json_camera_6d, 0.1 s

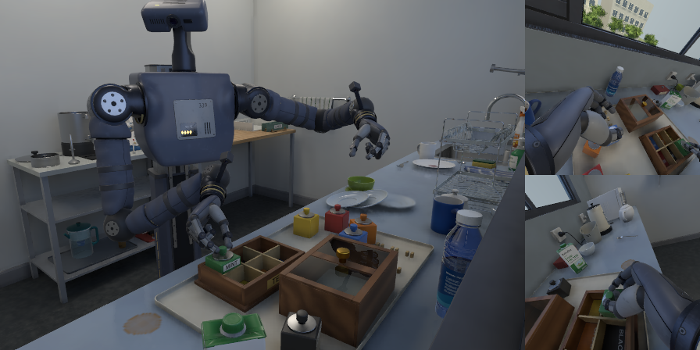R -89 150 757, 54 70 -46, -76 16 -63, 8, tips 16 30 124, 15 62 125, 7 45 63, -10 43 56, -22 42 51. L 259 -55 929, -58 71 -41, -71 -18 68, 18, tips 15 -24 125, 15 -70 126, 6 -43 74, -10 -40 66, -21 -39 60. Base. Camera 431, 0 -97 -26
{"right": {"position": [-0.089, 0.150, 0.757], "rotation": [0.368, -0.693, -0.619, -0.756, 0.165, -0.634], "gripper": 0.008, "thumb": [0.016, 0.030, 0.124], "index": [0.015, 0.062, 0.125], "middle": [0.007, 0.045, 0.063], "ring": [-0.010, 0.043, 0.056], "little": [-0.022, 0.042, 0.051]}, "left": {"position": [0.259, -0.055, 0.929], "rotation": [-0.408, -0.683, -0.606, -0.707, -0.184, 0.683], "gripper": 0.018, "thumb": [0.015, -0.024, 0.125], "index": [0.015, -0.070, 0.126], "middle": [0.006, -0.043, 0.074], "ring": [-0.010, -0.040, 0.066], "little": [-0.021, -0.039, 0.060]}, "base": [0.000, 0.000, 0.000]}

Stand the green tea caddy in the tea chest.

{"right": {"position": [-0.084, 0.131, 0.759], "rotation": [0.397, -0.701, -0.593, -0.707, 0.179, -0.685], "gripper": 0.016, "thumb": [0.016, 0.023, 0.124], "index": [0.015, 0.069, 0.125], "middle": [0.007, 0.045, 0.065], "ring": [-0.010, 0.042, 0.057], "little": [-0.021, 0.041, 0.052]}, "left": {"position": [0.259, -0.055, 0.929], "rotation": [-0.408, -0.683, -0.606, -0.707, -0.184, 0.683], "gripper": 0.018, "thumb": [0.015, -0.024, 0.125], "index": [0.015, -0.070, 0.126], "middle": [0.006, -0.044, 0.075], "ring": [-0.010, -0.040, 0.065], "little": [-0.021, -0.039, 0.059]}, "base": [0.000, 0.000, 0.000]}
